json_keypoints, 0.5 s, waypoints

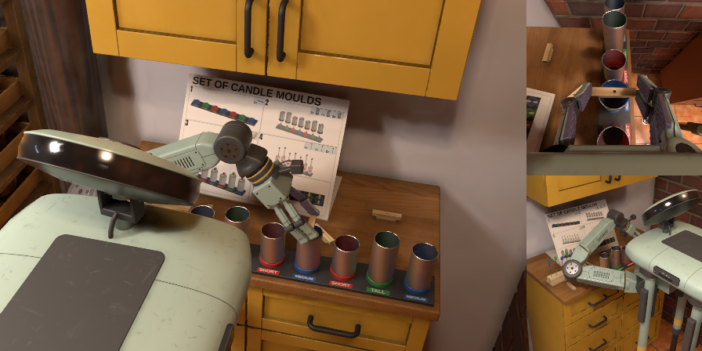R 530 -236 137, -1 -69 -72, -100 0 2, 71. Camera -478 -339 1017, 78 16 -60, 22 -97 3
{"arm": {"points": [532.1, -153.2, 223.6, 575.8, -236.3, 136.2, 485.0, -236.5, 138.1]}}

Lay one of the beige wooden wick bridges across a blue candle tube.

{"arm": {"points": [532.2, -153.4, 217.9, 581.0, -236.3, 130.1, 479.9, -236.5, 132.4]}}
